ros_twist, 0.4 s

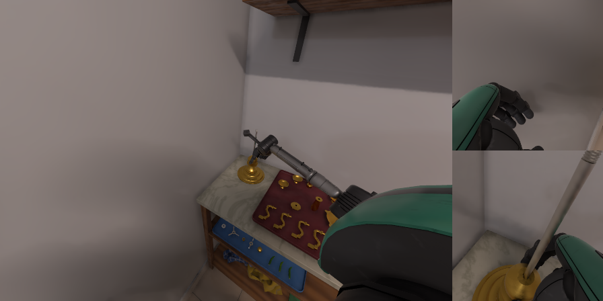R 588 -472 113, 32 19 -93, 51 -86 -1, 44, tips 15 16 124, 24 76 126, 6 75 126, -10 43 56, -22 42 51. L 268 230 -13, -3 4 -100, -100 5 3, 39, tips 15 -20 124, 21 -74 125, 4 -74 126, -12 -75 122, -28 -76 109. Base. Head -28 33. Camera 88 -42 603, 73 -39 -56, -46 -89 1

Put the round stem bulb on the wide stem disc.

right_twist: {linear: {x: 0.000, y: 0.000, z: 0.000}, angular: {x: 0.00, y: 0.00, z: 0.00}}
right_gripper: {position: 0.053}
right_thumb: {thumb_x: -0.003, thumb_y: -0.040, thumb_z: 0.003}
right_index: {index_x: 0.003, index_y: 0.030, index_z: 0.003}
right_middle: {middle_x: -0.001, middle_y: 0.026, middle_z: 0.003}
right_ring: {ring_x: 0.000, ring_y: 0.000, ring_z: 0.000}
right_little: {little_x: 0.000, little_y: 0.000, little_z: 0.000}
left_twist: {linear: {x: 0.000, y: 0.000, z: 0.000}, angular: {x: 0.00, y: 0.00, z: 0.00}}
left_gripper: {position: 0.039}
left_thumb: {thumb_x: 0.000, thumb_y: 0.000, thumb_z: 0.000}
left_index: {index_x: 0.000, index_y: 0.000, index_z: 0.000}
left_middle: {middle_x: 0.000, middle_y: 0.000, middle_z: 0.000}
left_ring: {ring_x: 0.000, ring_y: 0.000, ring_z: 0.000}
left_little: {little_x: 0.000, little_y: 0.000, little_z: 0.000}
cmd_vel: {linear: {x: 0.000, y: 0.000}, angular: {z: 0.000}}
head: {pan: 0.00, tilt: 0.00}
